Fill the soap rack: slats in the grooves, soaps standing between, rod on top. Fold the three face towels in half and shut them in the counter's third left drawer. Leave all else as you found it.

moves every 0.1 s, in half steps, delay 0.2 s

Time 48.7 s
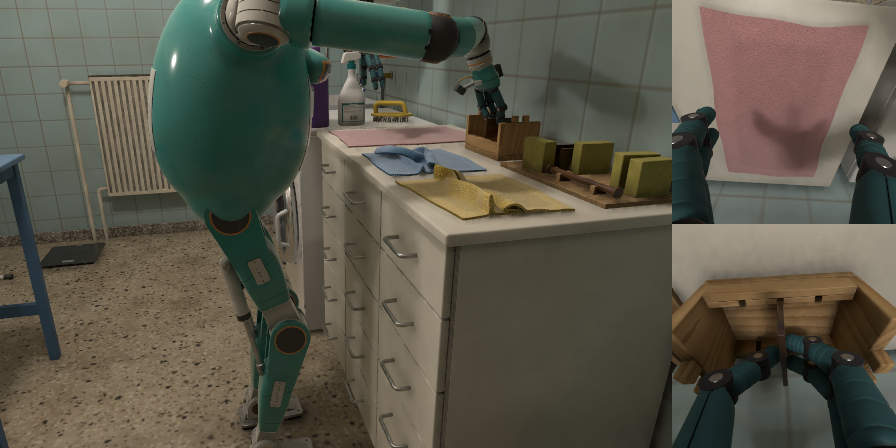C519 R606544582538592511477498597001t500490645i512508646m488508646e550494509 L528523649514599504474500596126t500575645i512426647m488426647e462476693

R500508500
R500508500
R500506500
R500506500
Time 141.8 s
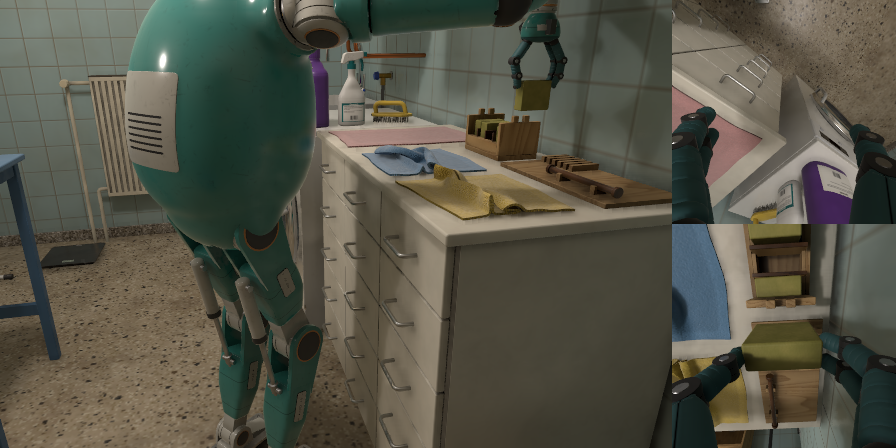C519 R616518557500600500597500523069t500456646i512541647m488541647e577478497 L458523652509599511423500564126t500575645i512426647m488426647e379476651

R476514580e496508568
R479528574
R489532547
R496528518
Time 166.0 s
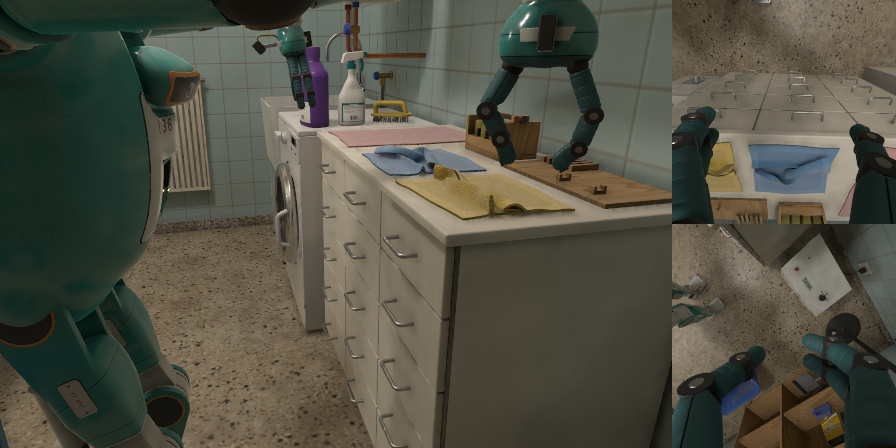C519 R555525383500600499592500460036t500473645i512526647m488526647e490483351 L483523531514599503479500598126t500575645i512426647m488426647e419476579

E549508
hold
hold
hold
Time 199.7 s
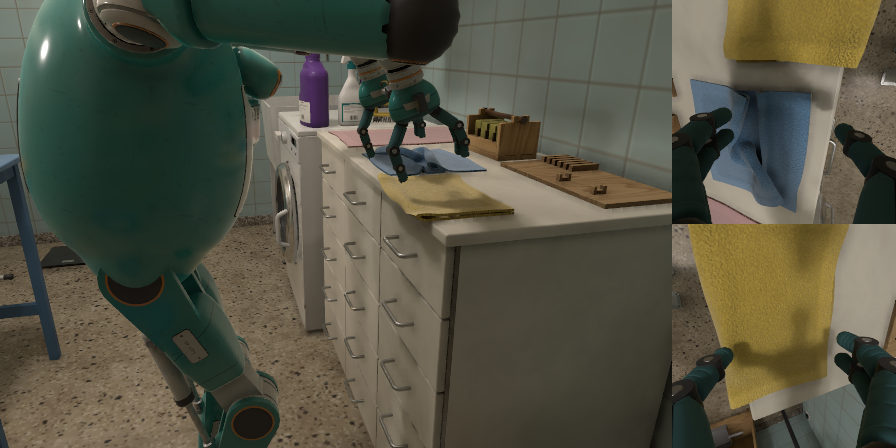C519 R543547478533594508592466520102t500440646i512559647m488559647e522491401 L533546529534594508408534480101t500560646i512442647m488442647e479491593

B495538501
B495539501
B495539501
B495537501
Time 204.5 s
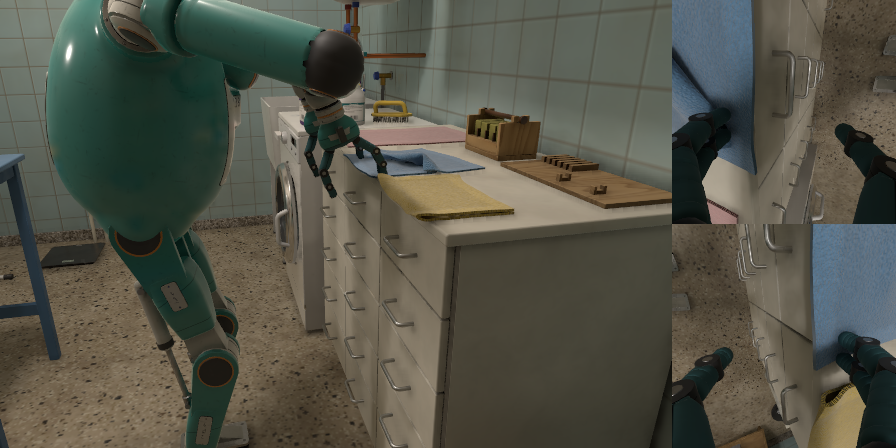C519 R511567519535593508591465520103t500440646i512560647m488560647e501504441 L501566563535594508409535480103t500560646i512441647m488439646e465506631

hold
Lm500510501
hold
Rm500494501
R498504500498500500500t500503500i500493500m500493500 L498502501500502500500t500497500i500504500m500505501
R500500500501500488500t500511500i500487500m500487500 L500500502503502488500t500489500i500512500m500502501
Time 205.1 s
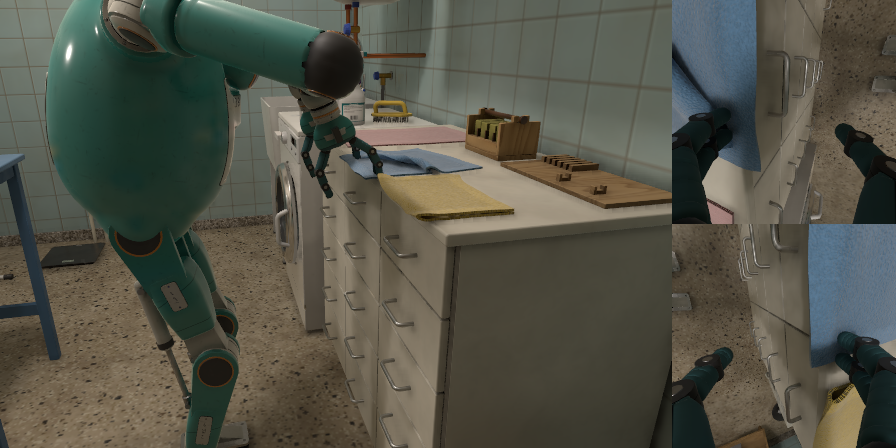C519 R510567518535593508591464520103t500440646i512560647m488560647e501504440 L500566562535593508409536480103t500560646i512441647m488440646e464506631

R502496500506500477500t500511500 L501496502506500477500t500489500i500512500m500501500
R504496501507500469500t500509500i500488500m500488500 L503496507507498469500t500491500i500512500
R503500503508500467500t500505500i500488500m500488500 L504500511506500465500t500495500i500512500
R503502505508500465500t500504500i500488500m500488500e494524509 L503504515506500465500t500496500i500512500m500499500e491512504
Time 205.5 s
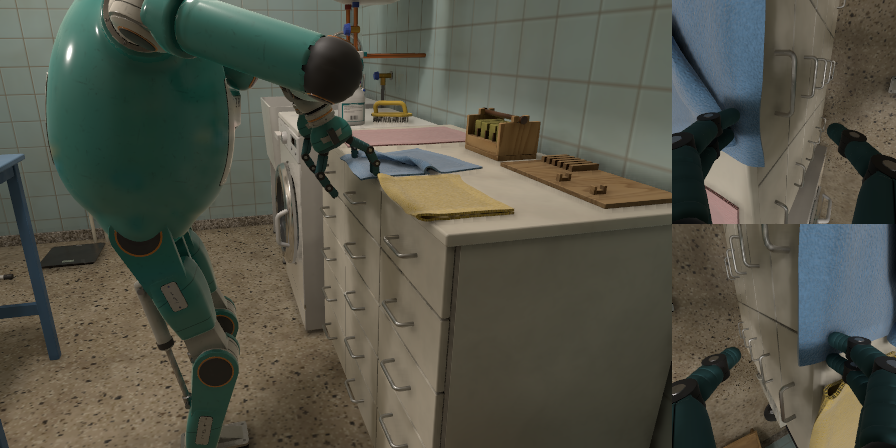C519 R511567518549587510585450518080t500450646i512548647m488548647e500507440 L501565563549587511415550482086t500550646i512452647m488442647e464508631

R503504507508500465500t500505500i500495500m500495500 L503502515508500467500t500496500i500505500
R503504505508500467500t500507500i500495500m500495500 L503502515508500467500t500495500i500505500
R505504503508500467500t500509500m500498500 L503506515508500467500t500494500
R505502505508500465500t500499500i500497500m500497500 L503506515508500465500t500494500
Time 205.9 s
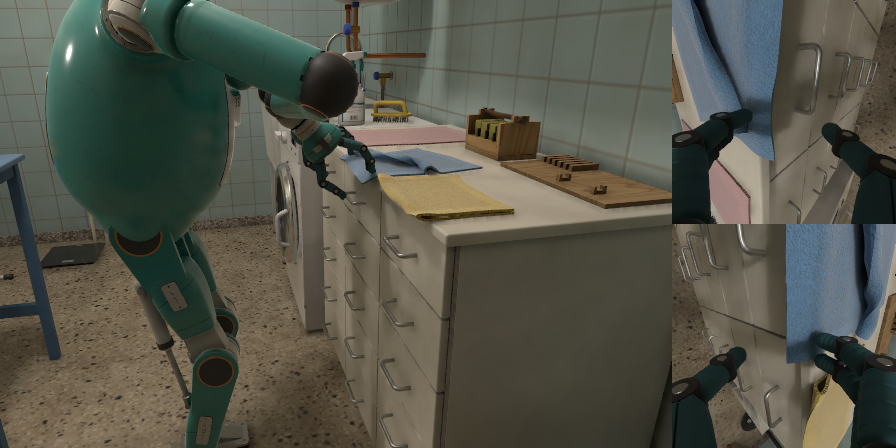C519 R512567519569571515570430515066t500456646i512538647m488538647e498513442 L502565567569571515430570485077t500545646i512462647m488441647e462511632

R505504505506500465500t500504499i500494499m500494499e492530517 L503504513508500465500t500494500
R505504505507500469500t500501500i500499500m500499500 L506504510507500469500t500501500i500503500m500505500
R507502504507500469500t500508499i500497500m500497500 L508504508507500471500t500497499i500506499m500510500e498518489
R507502504507500469500t500503500i500502500m500502500 L508504508507500471500t500498500i500501500m500507500e499518487
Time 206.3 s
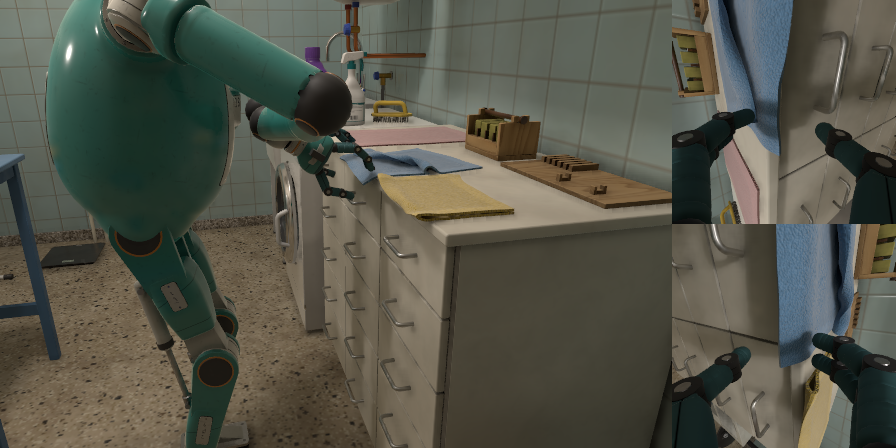C519 R513567520584551518550414511057t500460645i512534646m488534646e496519445 L503566569584551518450586489070t500539646i512464647m488441647e460517631

R509504504507500471500i500502500m500502500 L509504506507500469500i500498500m500512500e499520487
R509504504507500471500 L509504506505500470500m500512500
R509502504507500471500e484528506 L509504506505500470500m500512500e486530490
R507502504507498471500e476536498 L509504506507500471500t500498500i500501500m500501500e477538494
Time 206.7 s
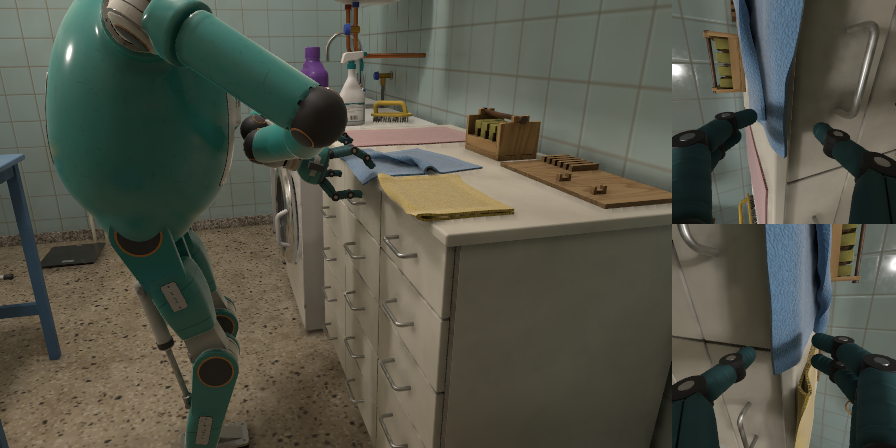C519 R515567521592533519532406507055t500463645i512535646m488535646e495523447 L505566571592533520468594493062t500538646i512465646m488451647e459520629

R507504504505500472500e472538495 L508506508506500473500t500493499i500505500m500501500e472538497
R503502503502500482500e480526497 L505504505504500482500t500500499i500499500m500503500e482524500
Lt500502500i500499500m500505500
Lm500505500
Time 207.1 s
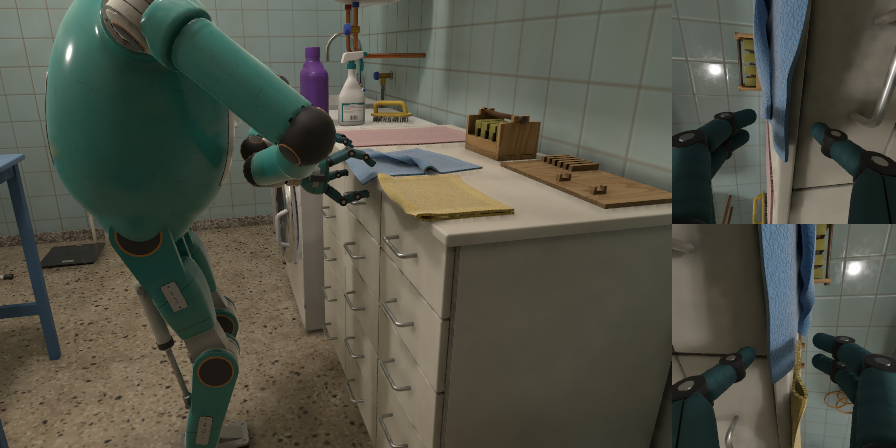C519 R517567522597512521512401503055t500463645i512536646m488536646e490531448 L507566572597512521488599497054t500533645i512467647m488458647e454528628

R500502498 Lm500504500
hold
hold
R500502500 L500502500
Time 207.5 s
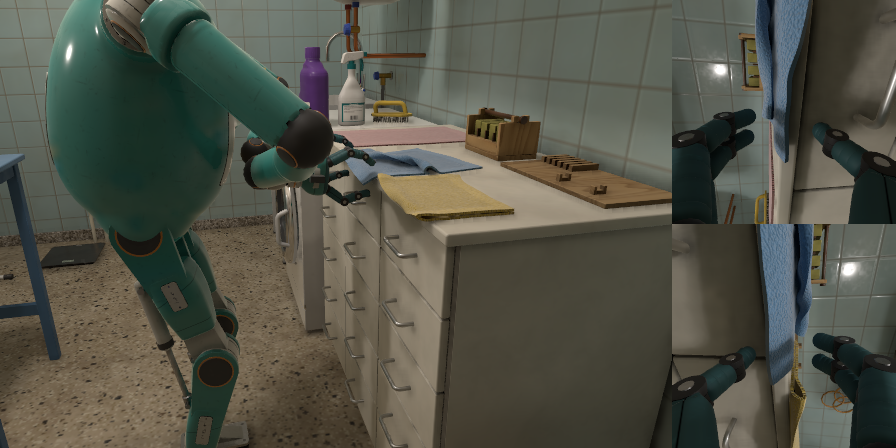C519 R517567522597512521511401503055t500463645i512536646m488536646e489531447 L507566572597512521489599497056t500537646i512465646m488463647e454528628

R500504498
L500502500
hold
hold
R500498500t500505500i500495500m500495500 Lt500495500i500505500m500505500e495506503
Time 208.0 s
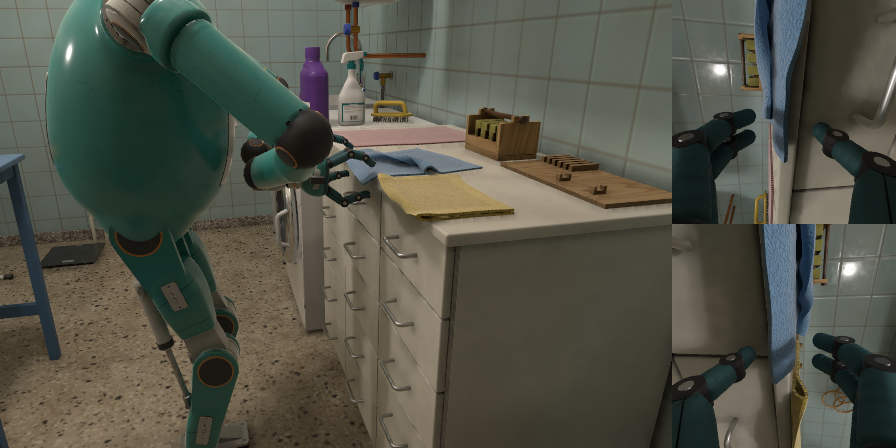C519 R517567522597512521511401503055t500463645i512536646m488536646e489532447 L507567572597512521489599497056t500537646i512465646m488464647e454528628

Re494506492 L500498500
R500498500e486510489 L498496500t500495500m500505500e486510507
R500496500t500505500i500495500m500495500e488510489 L500492500t500495500i500505500m500505500e484510506
Rt500505500i500495500m500495500e493506494 L498496500t500495500i500505500m500505500e484512506
R500498502t500505500 L500496500t500495500i500505500m500505500e486510505
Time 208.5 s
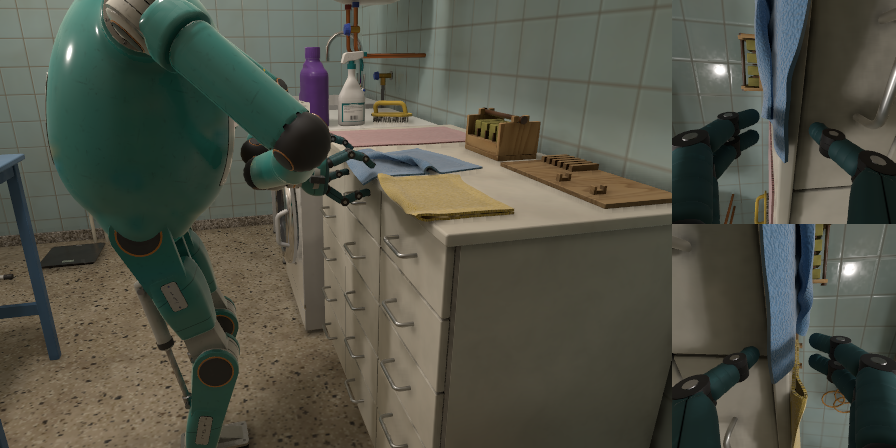C519 R517567522597512521511401503047t500467645i512532646m488532646e488533446 L507566572597512521489599497048t500533646i512469646m488468647e453529628

R502494500t500505500i500496500m500496500 L500496500t500495500i500505500m500505500e486508505
R500496500t500505500i500496500m500496500 L498496501t500495500i500505500m500505500e486510505
R500496500t500505500i500496500m500496500 L498496500t500495500i500505500m500505500e486510505
Rt500505500i500496500m500496500 L498496500t500495500i500505500m500505500e485510505
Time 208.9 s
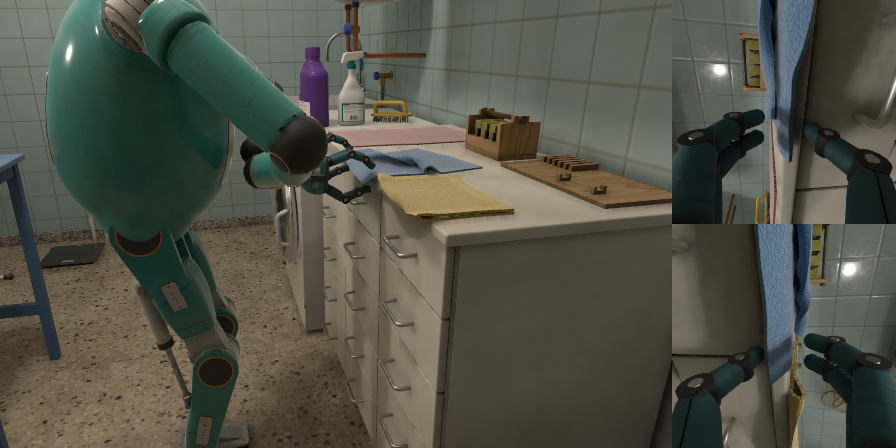C519 R517566522597512521511401503037t500473645i512527646m488527646e487533445 L507565572597512521488599497037t500528646i512474646m488473647e450531630

R500496500t500505500i500496500m500496500 Lt500495500i500505500m500505500e485508503
R500498500t500505500i500496500m500496500 L498496500t500495500i500505500m500505500
Rt500505500i500496500m500496500 Lt500495500i500505500m500505500e491506502
Rt500505500i500496500m500496500 Lt500495500i500505500m500505500
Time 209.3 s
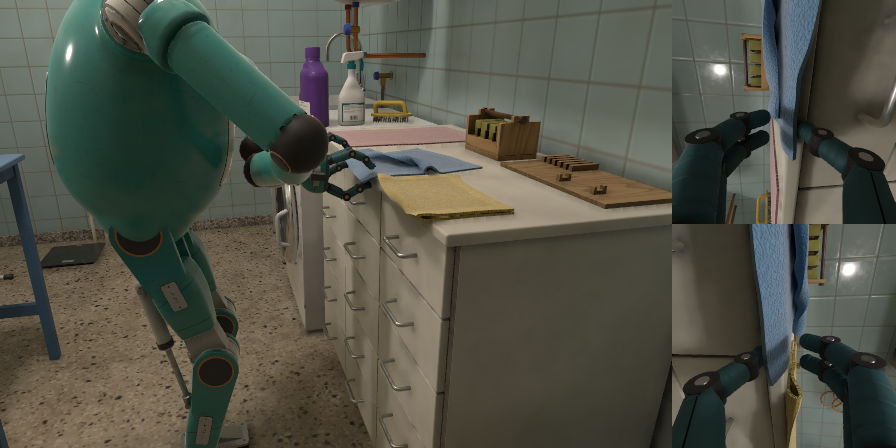C519 R517565522597512521511401503027t500479645i512523646m488523646e487533445 L506564572597512521489599497025t500522646i512480646m488479647e447533631

Rt500505500i500496500m500496500 Lt500495500i500505500m500505500
Rt500505500i500496500m500496500 Lt500495500i500505500m500505500
Rt500505500i500496500m500496500 Lt500495500i500505500m500505500
Rt500505500i500496500m500496500 Lt500495500i500505500m500505500
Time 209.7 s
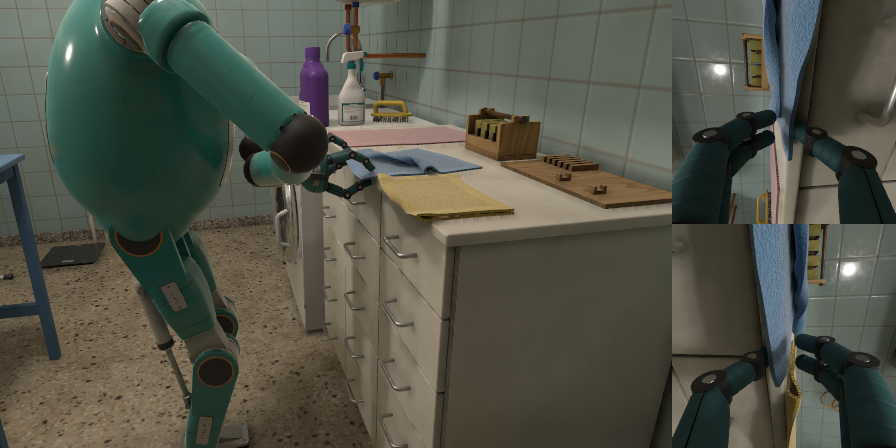C519 R517565522597512521511401503015t500485645i512518646m488518646e487533445 L506564572597512521489599497013t500515646i512486647m488485647e446534631

Rt500505500i500496500m500496500 Lt500495500i500505500m500505500
Rt500505500i500496500m500496500 Lt500495500i500505500m500505500
Rt500505500i500496500m500496500 Lt500495500i500505500m500506500
Rt500505500i500496500m500496500 Lt500494500i500506500m500506500
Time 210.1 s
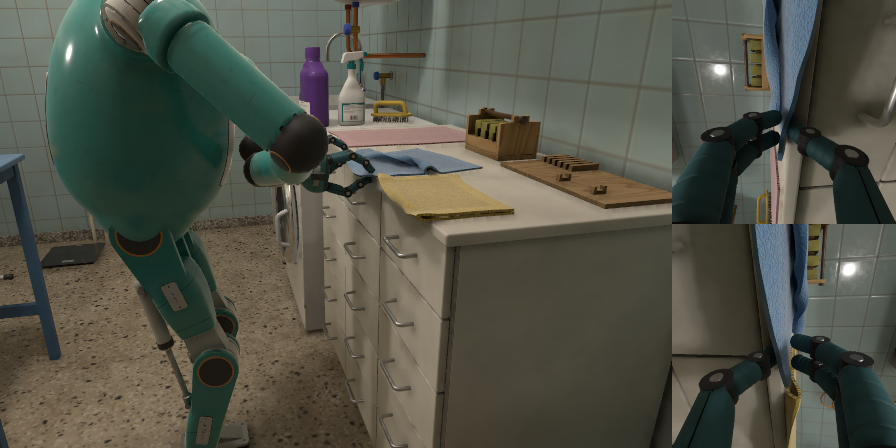C519 R517565522597512521511401503006t500490645i512514646m488514646e487533445 L506564572597512521489599497003t500510646i512490647m488490647e446534631

Rt500505500i500495500m500495500 Lt500493499i500507499m500507499
Rt500506500i500494500m500494500 Lt500498499i500508499m500508499
Rt500501499i500493499m500493499 Lt500492496i500507497m500507497
Ri500492499m500492499 Lt500486494i500511495m500510495
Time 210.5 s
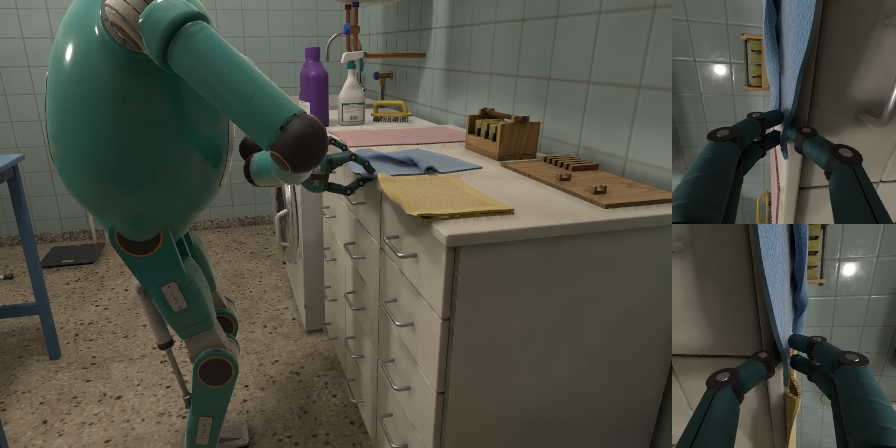C519 R517565522597512521511401503002t500493647i512512648m488512648e487533445 L506564572597512521489599497000t500509648i512492649m488493648e446534631

Ri500491498m500496498 Lt500481491i500514493m500513493
Ri500491498 Lt500481491
Rt500505498i500496498m500495498
Rt500510496i500493497m500491497
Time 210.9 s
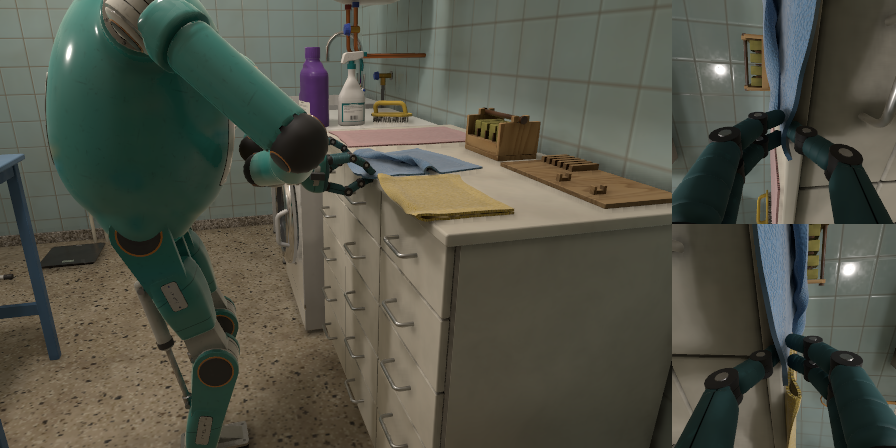C519 R517565522597512521511401503002t500490647i512509648m488510648e487533445 L506564572597512521489599497000t500508647i512493648m488494648e446534631

R498494500499500504500t500515493i500489494m500487495 L500494500499500504500
R494484499497500512500t500517492i500486494m500486494 L498484500497500512500
R492474498496500518500m500486494 L498474500496500518500
R492472498495500519500 L496472499495500519500
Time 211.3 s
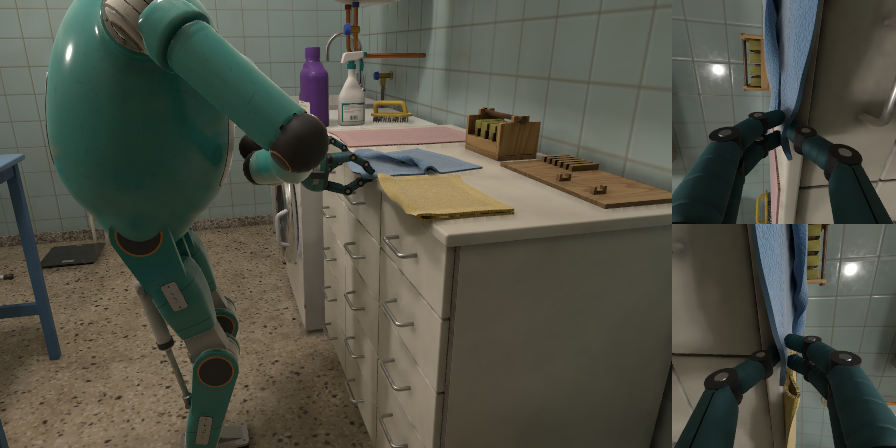C519 R517564522597516521515401504000t500491647i512508648m488509648e488532444 L506562572597516521485599496000t500508647i512493648m488495647e446533632

R492468498497500520500 L496468499495500519500
R497458497496502524500e519470496 L498460501496500524500e518472510
R499452498494502525500e525464500 L498452501496500526500e522466509
R498450500494500525500e522466501 L498450500494500525500e521468507
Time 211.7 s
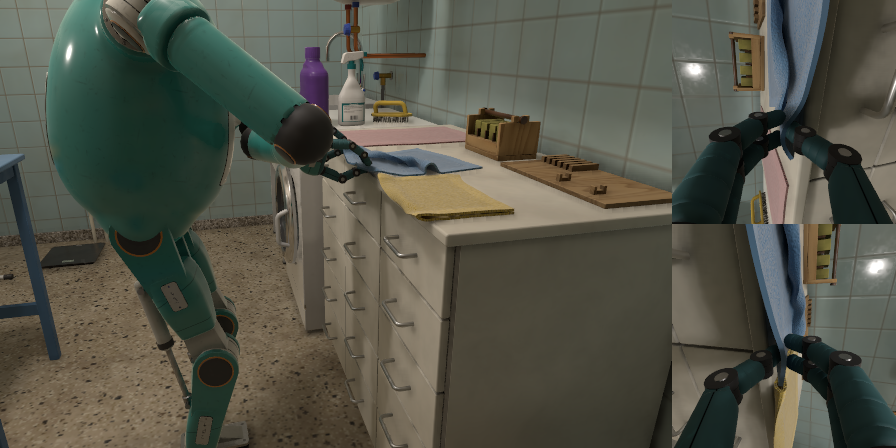C519 R515558521594529520528404506000t500491647i512508648m488508647e489529443 L505557572594529520472596494000t500507647i512494648m488495647e447530634

R496452499494500525500e520466501 L498450500494498525500e521468505
R496452501494500527500 L496452499494498527500e522468501
R498450500494500527500 L498452500494500527500e522468501
R500452500494502525500 L500454500494500525500e523468499
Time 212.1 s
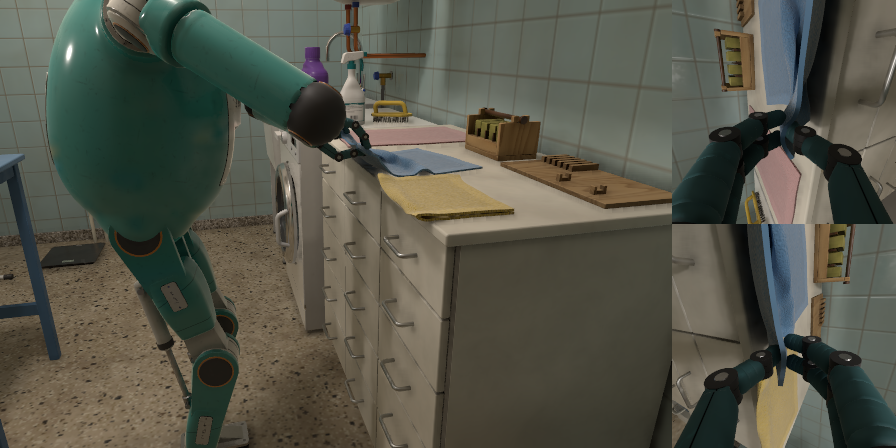C519 R514547521585549518548413510000t500491647i512508648m488508647e496519443 L504545572585549519452587489000t500507647i512494648m488495647e453521636

R500452500494502525500 L500452500494500525500
R500452502494500527500 L500450500494500527500e525460498
R500454500494500527500 L502454500494500527500e529446501
R502452500494500527500i500487494e520450509 L502454500495500528500e528434503
